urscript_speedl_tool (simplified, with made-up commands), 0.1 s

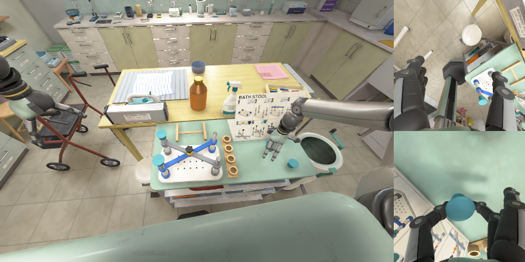R 435 702 413, 1 100 0, -41 0 -91, 28, tips 0 -24 143, 23 88 141, 0 22 145, -23 90 139. L -497 394 312, 0 100 -1, 64 1 77, 126, tips 0 76 145, 23 -74 147, 0 -74 147, -23 -74 147. Base. Camera 760, 0 80 59, 100 0 0

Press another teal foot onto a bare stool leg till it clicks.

right: speedl(in_tool([-0.008, 0.000, -0.011, 0.00, 0.00, 0.00]), a=5)
right: rq_move(228)
right: set_thumb([0.000, 0.000, 0.000])
right: set_index([0.000, 0.000, 0.000])
right: set_middle([0.000, 0.000, 0.000])
right: set_ring([0.000, 0.000, 0.000])
left: speedl(in_tool([0.000, 0.000, 0.000, 0.00, 0.00, 0.00]), a=5)
left: rq_move(0)
left: set_thumb([0.000, 0.000, 0.000])
left: set_index([0.000, 0.000, 0.000])
left: set_middle([0.000, 0.000, 0.000])
left: set_ring([0.000, 0.000, 0.000])
set_base([0.000, 0.000, 0.00])
